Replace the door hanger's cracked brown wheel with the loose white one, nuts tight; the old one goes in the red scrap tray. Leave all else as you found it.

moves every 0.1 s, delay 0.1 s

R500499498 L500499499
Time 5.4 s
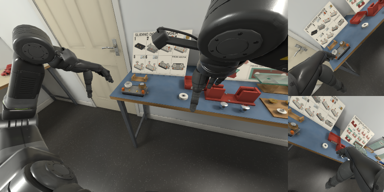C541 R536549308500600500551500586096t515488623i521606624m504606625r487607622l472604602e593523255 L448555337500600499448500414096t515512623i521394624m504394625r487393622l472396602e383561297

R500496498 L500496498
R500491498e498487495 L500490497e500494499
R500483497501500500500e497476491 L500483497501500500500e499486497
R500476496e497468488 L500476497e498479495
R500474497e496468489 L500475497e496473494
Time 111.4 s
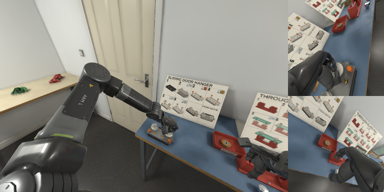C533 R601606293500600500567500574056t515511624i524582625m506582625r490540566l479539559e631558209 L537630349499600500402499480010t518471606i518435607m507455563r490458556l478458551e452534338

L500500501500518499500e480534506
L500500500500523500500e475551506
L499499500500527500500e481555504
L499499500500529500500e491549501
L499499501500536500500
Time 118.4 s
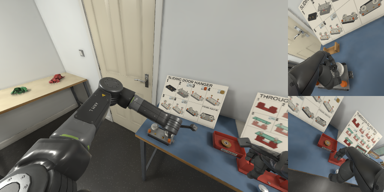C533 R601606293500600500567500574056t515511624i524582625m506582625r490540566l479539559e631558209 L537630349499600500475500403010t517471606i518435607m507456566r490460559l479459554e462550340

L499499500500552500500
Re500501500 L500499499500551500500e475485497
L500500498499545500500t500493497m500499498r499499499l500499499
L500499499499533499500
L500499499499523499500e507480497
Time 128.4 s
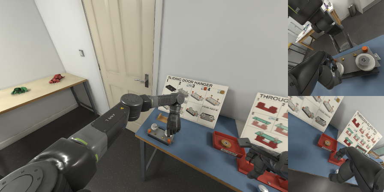C533 R601606292500600500567500574056t515511624i524582625m506582625r490540566l479539559e631558209 L537630348501600499527501596011t519471606i518436608m506455563r490457556l478458551e484566334

L499499499501499501500t498495497i501507497
L500499499501498501500t499498499i500503499
L500499499501493501500t500501500i500499500e497497501
L500499499501486500500
L500499499501469500500t500502500i500498500
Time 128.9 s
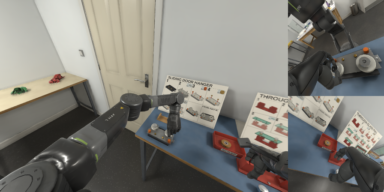C533 R601606292500600500567500574056t515511624i524582625m506582625r490540566l479539559e631558209 L537630348500600500520500598012t519472607i518435608m506455563r490457556l478458551e483565334

L499500500500452500500t500502500i500498500e454501514
L498500500500444500500t499503499i499497500
L497500500500442499500
L497499500500441499500i499497501e438493505
L498499500500443499500t500501500
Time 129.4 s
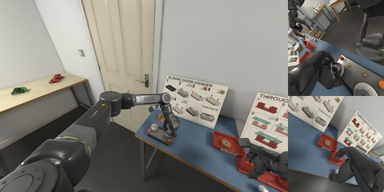C533 R601606292500600500567500574056t515511624i524582625m506582625r490540566l479539559e631558209 L538630348500600500439500579017t518475606i517432607m506455563r490457556l478458551e461565339

L499499500500450499500e461479500
L499500500501458499500t501499500
L499500500501462500500t499500501i500501500m500502511r500503510l501503508e486470499
L499500499500466499500t499496500i500504499m500502510r500503509
L499499499500472499500t499494499i501507498m500501505r500501505l501501504
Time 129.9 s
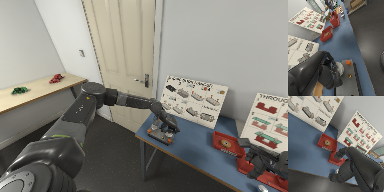C533 R601607293500600500567500574056t515511624i524582625m506582625r490540566l479539559e631559209 L537631349499600500401499510016t518476606i517431608m506456568r490459560l478460554e444555340

L498499499500474500500t500493498m500500497r500499497l501499498e501482499
L499499498500475500500t501496499m500500497r500500497e499499500
Re500499500 L499499498500473500500t501502501i500499501m500500497r500500497e493516501
L499499499500466500500m500499499r500499500e492529500
L499498500500460500500m500500501r500500501l500500502
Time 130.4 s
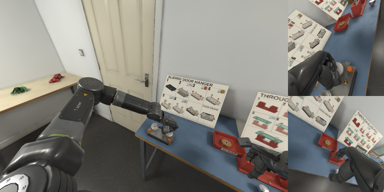C533 R601606292500600500567500574056t515511624i524582625m506582625r490540566l479539559e631559209 L537630348499600499407499464013t517473606i517434607m506457568r490459560l479460554e442550339

L499499502501453499500t500501500m500500503r500500503
L499499501501447499500i499498500m500500506r500501505l500501505e529515502
L500499500501443499500m500500505
L500498499500442500500r500500502l500500502e549511500
L499499499500442501500t500501500r500500501l500500501
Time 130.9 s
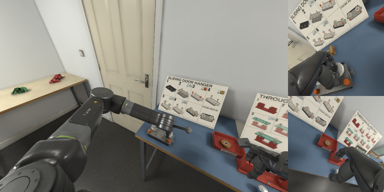C533 R601607293500600500567500574056t515511624i524582625m506582625r490540566l479539559e631558209 L537631349501600500470500405015t517474606i517431608m506456573r490460565l479461559e451561340

L499498499500441501500e551514493
L499499498500441501500e550510490
L499499498500441501500i500501500e550495489
L499500498499442501500e548484488
L500498499500442500500e541489487
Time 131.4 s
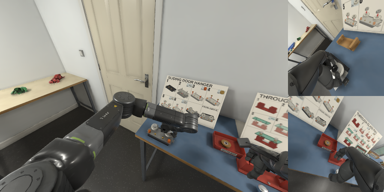C533 R601607293500600500567500574056t515511624i524582625m506582625r490540566l479539559e631558209 L537631348500600500567500426016t517475606i517431608m506457574r490460566l478461560e475565337

L500498499500454500500e529497489
L499499499499476500500
hold
hold
L498499499500500500500
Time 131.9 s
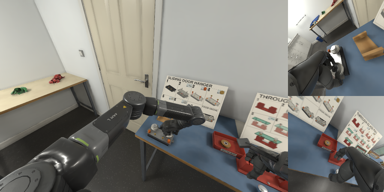C533 R601607293500600500567500574056t515511624i524582625m506582625r490540566l479539559e630558209 L537631348500600500595500469016t517475606i517432608m506457574r490460566l478461560e487562333

hold
hold
L499499500500501500500t500495500i501505500
L499499500500502500500
L499499500500504500500i501505500
L499499500500509500500t500501499i500501499
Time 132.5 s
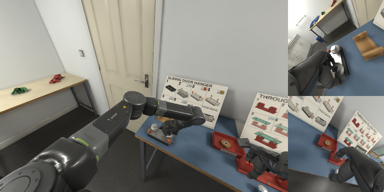C533 R601607293500600500567500574056t515511624i524582625m506582625r490540566l479539559e631558209 L537631348500600500595500468012t517472607i518434608m506457574r490460566l478461560e487562333

L499499500500525500500t500498498i500504497m500500498r500500499l501500498
L499499500500541500500t500494497i501507496m500500497r500500497e480485509
L498499500500550500500i501508497m500500497l501500497
L498498500500551500500t500493498i501508497m500500497r500500497e472481510
L499498501500551500500m500500497r500500497l501500497
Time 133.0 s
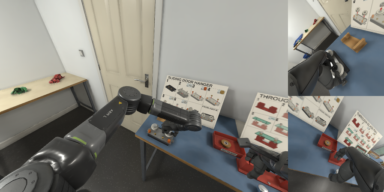C533 R601607292500600500567500574056t515511624i524582625m506582625r490540566l479539559e631558209 L537630348500600500567500425011t517472606i517435607m506456571r490460564l479461558e480557336

L499499501500552500500m500500497
L499499500500552500500m500500497r500500497l501499498e461485507
L499499500500551500500m500500497r500499497l500500498
L499499500500551500500
L499499500500551500500m500500497r500499497l500500498e459491501
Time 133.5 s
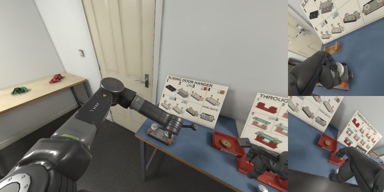C533 R601607293500600500567500574056t515511624i524582625m506582625r490540566l479539559e631558209 L537630349499600500480500402011t517472606i517435608m507456567r490460560l479461554e461549340

L499499500500551500500
L499500500499547500500e477485496
L499499500499530499500m500499498r500499499l500499499
L499499500500511499500
hold
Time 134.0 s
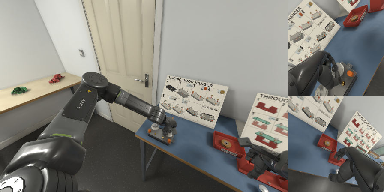C533 R601606293500600500567500574056t515511624i524582625m506582625r490540566l479539559e631558209 L537631349500600500415500447011t518472606i517435608m507456564r490459557l479460552e447544339

L500499500500500500500r499499499l500499499
hold
hold
L499499500500507500500t501490496i502511495m500500501l500499500e497502500
L499500500500515500500t502482491i504518490m500500502r500500501l500500501e495501499
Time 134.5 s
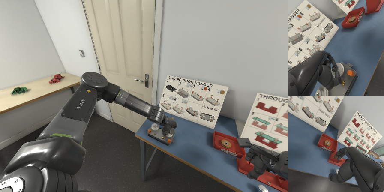C533 R601607293500600500567500574056t515511624i524582625m506582625r490540566l479539559e631558209 L537630349500600500414500448011t518472606i517435608m507455563r490458556l478459551e447544339

Re500502500 L499500500500519500500t503474485i506525483m500500501e496500500
L499500499500520500500e497501499
L500500498500520500500t503473485i501526483m500500499r500499499e497503499
L499500499500519500500l501499499e498508501
L500500500500520500500t503472484i506526482
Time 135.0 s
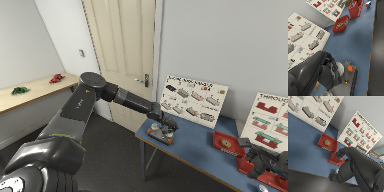C533 R601606293500600500567500574056t515511624i524582625m506582625r490540566l479539559e631558209 L537630349500600500403500477011t518472606i518435608m507455564r490458557l478459552e445544339

L500500500500520500500
L500500500500520500500
L500500500500520500500
L500500500500519500500
L500500499500520500500
